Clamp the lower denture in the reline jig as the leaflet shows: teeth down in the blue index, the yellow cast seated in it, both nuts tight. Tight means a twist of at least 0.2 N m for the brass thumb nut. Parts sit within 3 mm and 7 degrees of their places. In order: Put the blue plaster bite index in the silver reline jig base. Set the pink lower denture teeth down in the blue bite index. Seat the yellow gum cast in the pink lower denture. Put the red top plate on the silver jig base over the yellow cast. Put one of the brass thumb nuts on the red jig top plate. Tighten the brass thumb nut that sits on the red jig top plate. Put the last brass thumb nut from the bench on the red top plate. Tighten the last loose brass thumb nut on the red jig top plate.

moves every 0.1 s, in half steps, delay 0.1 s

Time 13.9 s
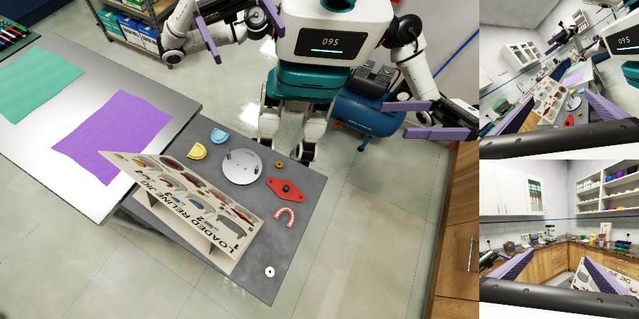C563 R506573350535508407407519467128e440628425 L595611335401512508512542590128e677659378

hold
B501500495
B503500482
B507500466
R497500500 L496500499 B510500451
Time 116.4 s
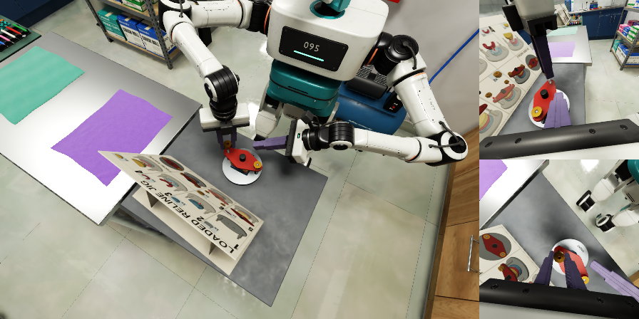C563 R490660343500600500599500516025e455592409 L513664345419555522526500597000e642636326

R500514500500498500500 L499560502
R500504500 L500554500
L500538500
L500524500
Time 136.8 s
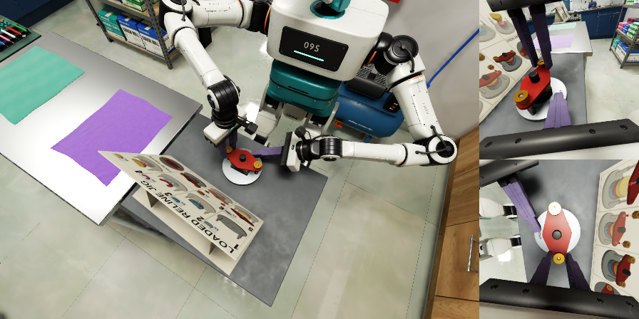C563 R490667342500600499448499415034e455592409 L512678346419554522526500597000e642642329

R500500500502394501500
R501502498500394500500e497508500
R500500500500394500500
R500500500500392500500
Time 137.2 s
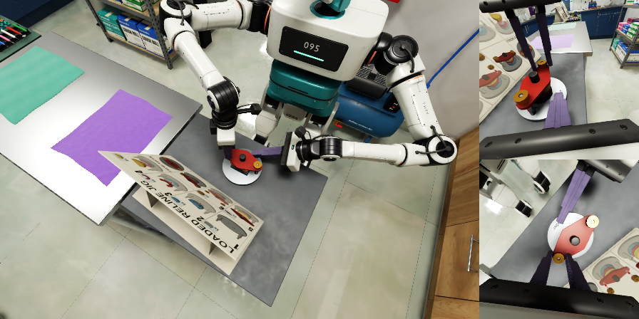C563 R490667342500600499525499403034e454595408 L512678346419554522526500597000e642642329

R500500500500400500500
R498500499500438500500
R500500500
hold
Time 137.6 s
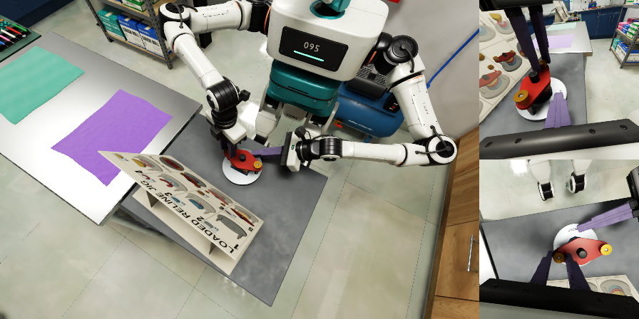C563 R490667342500600499567499426034e454597408 L512678346419554522526500597000e642642329

R500502500502500501466
hold
hold
hold
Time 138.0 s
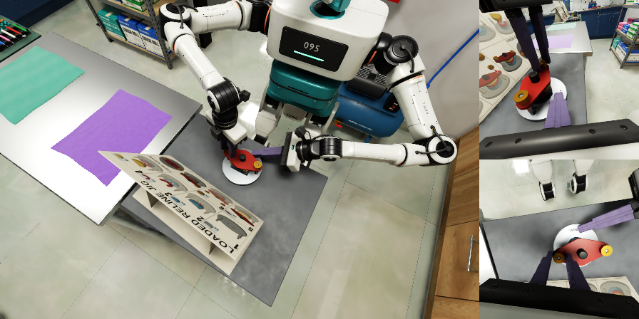C563 R490667342500600500567500426025e454597408 L512678346419554522526500597000e642642328

hold
hold
R501500498498508499500
R501500498498544499500
R501500498498584499500e503484502
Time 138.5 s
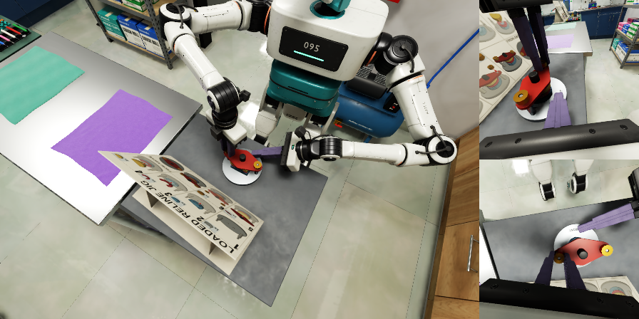C563 R490667342500600500562500422024e454597408 L512678346419554522526500597000e642642328

R501500498498602499500
R501500498498604499500
R501500498497606500500
R501500498497606500500
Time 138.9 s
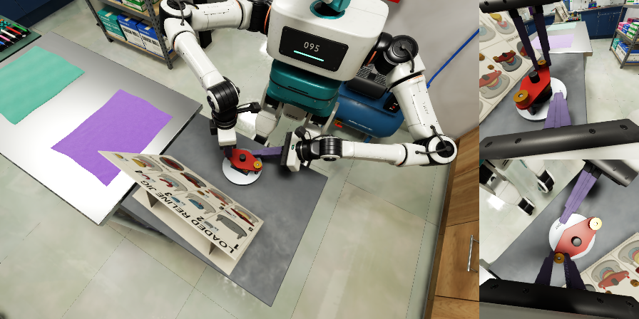C563 R490667342500600500492500400024e455593408 L512678346419554522526500597000e642642329

R501500498498606499500e504486501
R501500498498606499500
R501500498497604500500
R501500498497604500500e506482502
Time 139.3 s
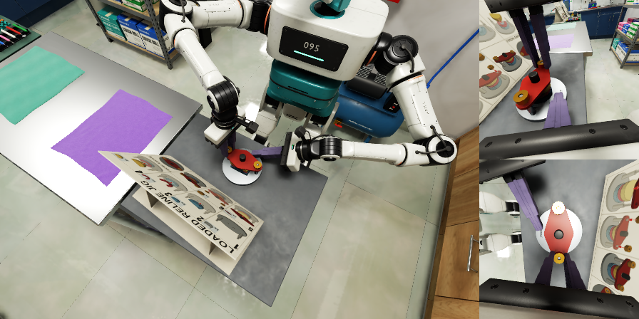C563 R490667342500600500423500437024e456591408 L512678346419554522526500597000e642642329

R500500497498606499500
R500500497500606500500
R500500497500606500500e510480500
R500500497499606502500
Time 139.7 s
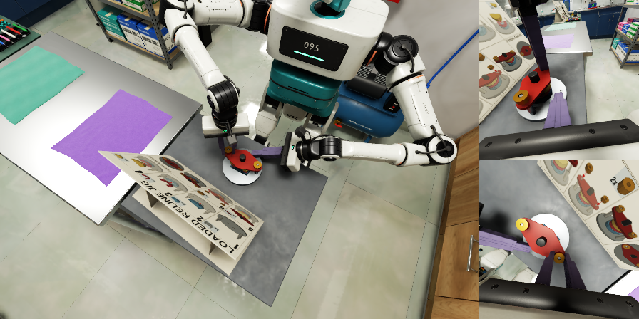C563 R490667342500600500401500511024e458587409 L512678346419554522526500597000e642642329

R500500497500606500500
R500500497500606500500
R500500497499606502500
R500500497500606500500e514476501
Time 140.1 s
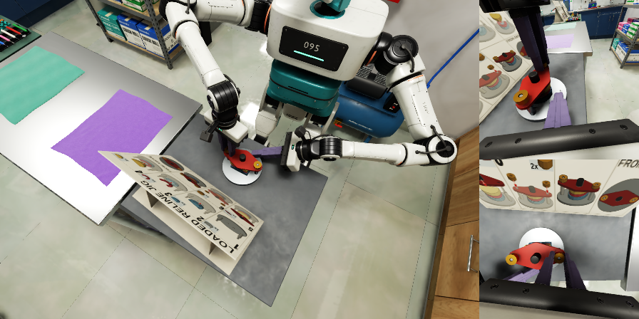C563 R490667342500600500438500579024e459583409 L512678346419554522526500597000e642642329

R500500497500604500500
R500500497500604500500
R500500497500606500500
R500500497500606500500
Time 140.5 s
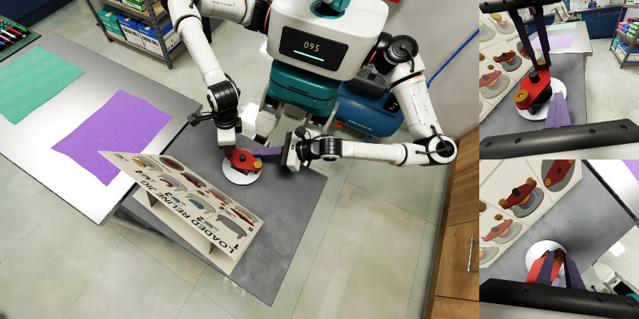C563 R490667342500600500512500599024e463578409 L512678346419554522526500597000e642642329

R500500497500606500500
R500500497500600500500e523472500
R500500497500566500500
hold
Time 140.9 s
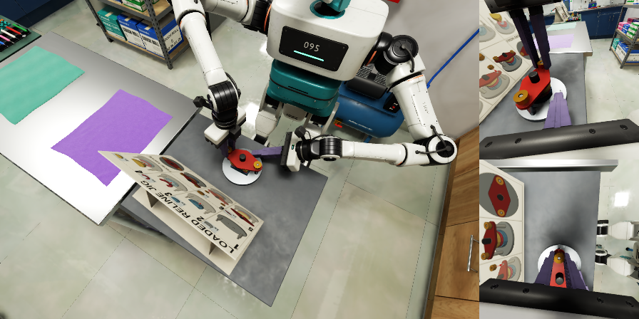C563 R491667342500600500574500567025e467574408 L512678346419554522526500597000e642642329

hold
hold
R498500499499504502514
R498500499499504502513
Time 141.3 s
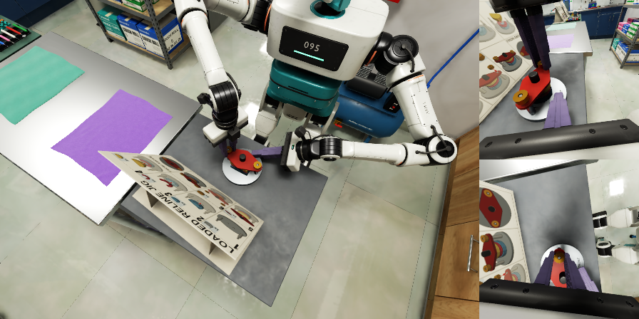C563 R491667342500600500577500564025e467573408 L512678346419554522526500597000e642642329

hold
R497500500500504500500
hold
hold
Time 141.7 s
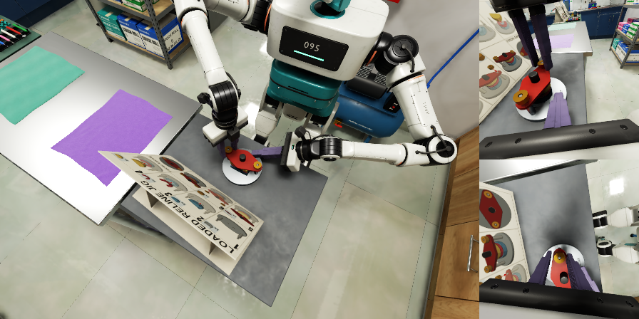C563 R490667342500600500578500563038e467573409 L512678346419554522526500597000e642642329

hold
hold
R500490500 L507498498
R500476500 L515486497
R500458503494500501500 L525466497
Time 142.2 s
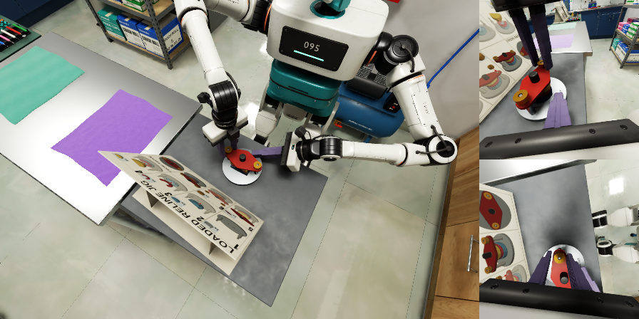C563 R490666342500600500578500562038e467572409 L513678345419555522526499597000e644641329

R500446510488500499503 L537452498500500500540
R498438519478500499500 L552442504
R499438524471500498500 L563438513
R499442527468500499500 L569438522
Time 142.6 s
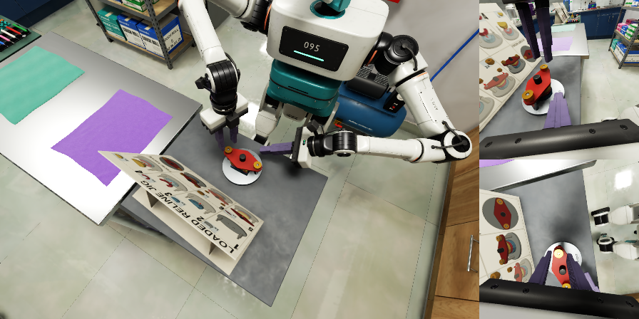C563 R490654345500599487578508562038e463565423 L523667346419555522526500597000e654634331

R499450527468500499503 L569442525
R499462522476500499503e486486575 L554456521
R499476514486500499500e498488549 L536472515
R501490506e503492522 L518486506
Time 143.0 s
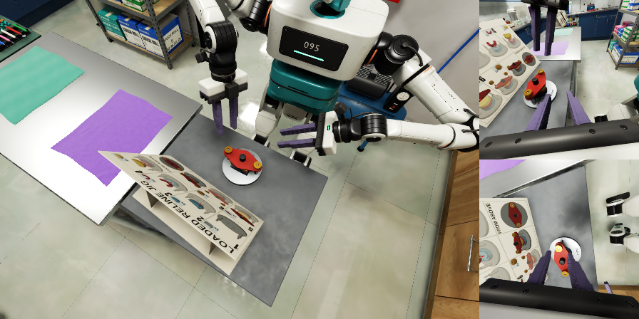C563 R490644350501594467578520559041e460562440 L536656350419555522526500597040e666628336

R502498501498500499500e501498506
R498500499
hold
hold
